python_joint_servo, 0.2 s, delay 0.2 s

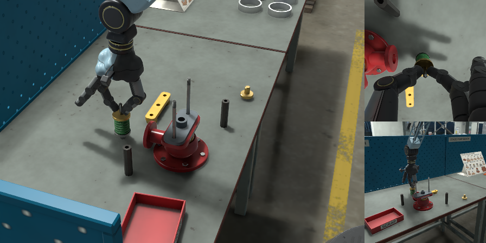R joints -28 72 -18 68 25 39 -1, 864 262 113, 8 1 -100, 99 8 8, 7, tips 0 -17 175, 30 104 173, 0 13 178, -30 101 174. Torso joints 754. Camera 277 1169 881, 32 -72 -61, -91 -42 1
arm.servo_j([-0.490, 1.254, -0.309, 1.188, 0.437, 0.678, -0.016])
arm.gripper.move(0.007)
arm.move_thumb(0.000, -0.017, 0.175)
arm.move_index(0.030, 0.104, 0.173)
arm.move_middle(0.000, 0.013, 0.178)
arm.move_ring(-0.030, 0.101, 0.174)
torso.move(0.754)

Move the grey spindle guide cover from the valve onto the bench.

arm.servo_j([-0.523, 1.146, -0.332, 1.316, 0.457, 0.668, -0.043])
arm.gripper.move(0.023)
arm.move_thumb(0.000, -0.026, 0.175)
arm.move_index(0.030, 0.117, 0.164)
arm.move_middle(0.000, 0.023, 0.178)
arm.move_ring(-0.030, 0.118, 0.162)
